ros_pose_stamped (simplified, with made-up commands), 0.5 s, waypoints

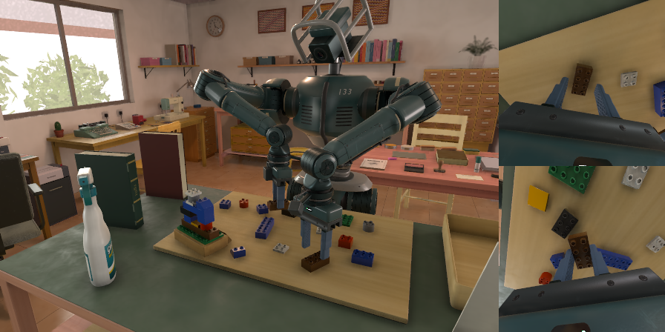R 382 -69 73, 1 -1 -100, 77 64 0, 30. L 572 102 61, 0 0 -100, -48 -88 0, 50. Base. Camera 1236 281 474, -85 -44 -29, -46 89 -3
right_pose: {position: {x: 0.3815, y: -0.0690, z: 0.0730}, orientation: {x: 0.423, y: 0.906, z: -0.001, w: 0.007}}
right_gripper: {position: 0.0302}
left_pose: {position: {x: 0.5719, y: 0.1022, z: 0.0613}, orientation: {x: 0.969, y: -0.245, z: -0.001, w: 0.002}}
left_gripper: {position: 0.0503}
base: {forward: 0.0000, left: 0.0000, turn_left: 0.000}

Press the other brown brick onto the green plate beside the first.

right_pose: {position: {x: 0.3397, y: 0.0033, z: 0.0727}, orientation: {x: 0.601, y: 0.799, z: 0.001, w: 0.006}}
right_gripper: {position: 0.0000}
left_pose: {position: {x: 0.5719, y: 0.1021, z: 0.0613}, orientation: {x: 0.969, y: -0.245, z: -0.001, w: 0.002}}
base: {forward: -0.0001, left: 0.0000, turn_left: 0.000}
